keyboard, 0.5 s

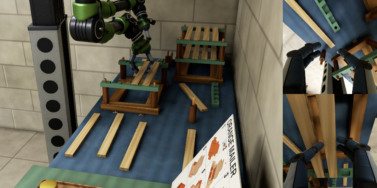R 2 541 1429, 3 100 0, -98 3 20, 32, tips 0 -24 145, 12 25 147, -12 25 147. L 11 503 1741, 0 100 0, 55 0 -84, 43, tips 0 31 146, 12 -30 147, -12 -30 146. Base. Camera 688, 0 43 91, 100 0 0

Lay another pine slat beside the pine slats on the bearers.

R> d21 r77 s39 e7 j1 z3 thumb 0 -1 0 index 0 1 0 L> d45 r68 w2
